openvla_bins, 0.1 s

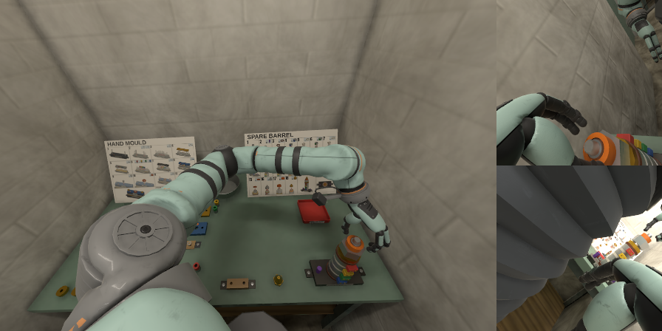R 245 554 291, 2 50 87, -21 -85 49, 81, tips 13 -10 103, 18 89 104, 3 90 105. L 268 177 416, 5 78 62, -71 -41 57, 43, tips 13 -12 104, 20 -68 106, 5 -68 105. Base. Head 45 36. Camera 638, -5 -78 -63

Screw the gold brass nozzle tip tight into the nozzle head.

128 128 128 128 128 128 255 128 128 128 128 128 128 128 128 128 120 119 120 128 129 129 136 128 128 128 128 128 128 128 128 128 128 128 128 128 128
